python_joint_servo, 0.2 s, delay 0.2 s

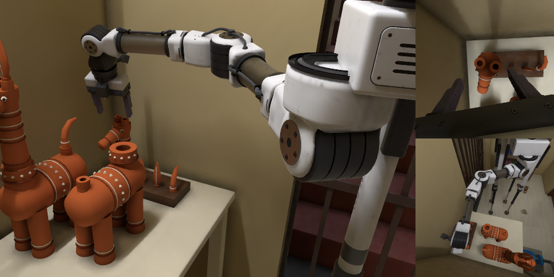R joints 65 97 -97 60 82 -86 -94, 779 -447 250, 1 -30 -95, -100 1 -1, 82. Torso joints 593. Base. Camera 313 465 630, 18 -89 -42, -98 -21 5
arm.servo_j([1.134, 1.693, -1.692, 1.047, 1.431, -1.495, -1.645])
arm.gripper.move(0.082)
torso.move(0.593)
base.move(0.000, 0.000, 0.000)

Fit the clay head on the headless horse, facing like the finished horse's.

arm.servo_j([1.145, 1.611, -1.715, 1.007, 1.375, -1.429, -1.665])
